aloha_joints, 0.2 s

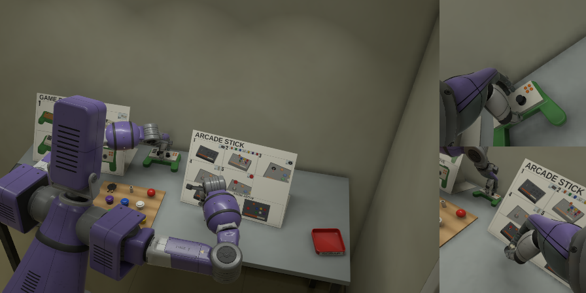R joints 113 81 -73 121 -93 57 -154, 485 -246 112, -7 20 -98, 94 33 0, 1, tips 15 34 124, 16 55 125, 7 45 63, -10 43 56. L joints 119 17 -90 64 50 -71 70, 718 73 39, 2 0 -100, -97 -26 -2, 49, tips 14 -14 124, 24 -78 125, 6 -78 125, -10 -44 55. Torso joints 292. Base. Camera -601 -822 1400, 70 33 -64, 46 -89 4
[2.086, 0.292, -1.565, 1.125, 0.880, -1.232, 1.225, 0.51, 0.014, -0.014, 0.124, 0.024, -0.078, 0.125, 0.006, -0.078, 0.125, -0.010, -0.044, 0.055, 1.978, 1.410, -1.281, 2.114, -1.618, 0.992, -2.689, 0.01, 0.015, 0.034, 0.124, 0.016, 0.055, 0.125, 0.007, 0.045, 0.063, -0.010, 0.043, 0.056, 0.292, 0.000, 0.000, 0.000]

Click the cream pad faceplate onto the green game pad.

[2.090, 0.295, -1.561, 1.131, 0.882, -1.238, 1.223, 0.36, 0.019, -0.059, 0.109, 0.022, -0.055, 0.120, 0.005, -0.056, 0.118, -0.010, -0.044, 0.055, 1.979, 1.411, -1.280, 2.115, -1.617, 0.992, -2.688, 0.00, 0.017, 0.046, 0.120, 0.018, 0.043, 0.120, 0.007, 0.045, 0.063, -0.010, 0.042, 0.056, 0.292, 0.000, 0.000, 0.000]
